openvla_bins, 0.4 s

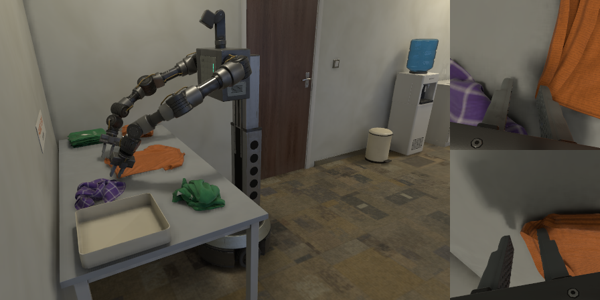R -693 36 1756, -18 97 -15, 85 23 47, 29. L -554 123 1520, -50 77 39, 78 20 60, 29. Base. Camera 1454, -2 -93 -36

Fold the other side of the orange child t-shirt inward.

154 101 112 129 128 128 0 138 90 142 128 128 128 0 128 128 128
